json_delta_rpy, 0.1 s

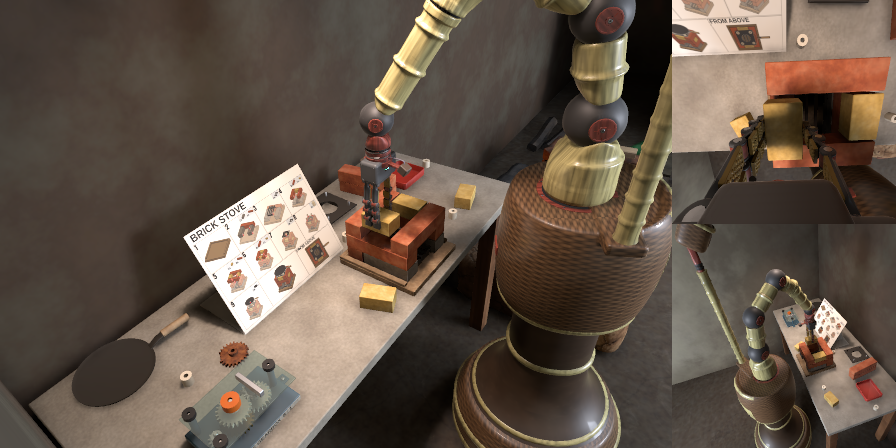R 515 35 200, 0 0 -100, -45 -89 0, 54. Base. Camera 356 1072 949, 21 -78 -59, -98 -20 -9

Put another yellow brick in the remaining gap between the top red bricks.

{"arm": {"position": {"x": -0.1, "y": -0.3, "z": -9.8}, "grip": 0.30}}
